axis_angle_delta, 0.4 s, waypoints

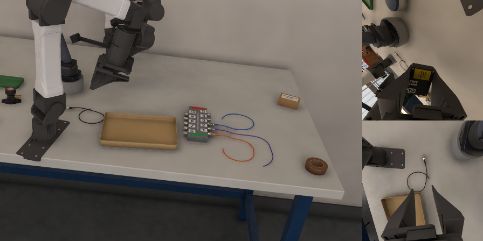R 135 -123 104, -24 -9 -97, -27 96 -2, 43. L 138 109 103, -18 -53 -83, 69 54 -49, 49. Camera 553 -1230 693, -11 85 -51, 98 19 11

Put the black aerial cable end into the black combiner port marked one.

right position: -4.9 -1.2 -2.8; rotation: -0.58 0.34 0.74 3.9
left position: 6.3 -4.4 1.4; rotation: -0.67 0.42 0.61 24.8; gripper: 4.5
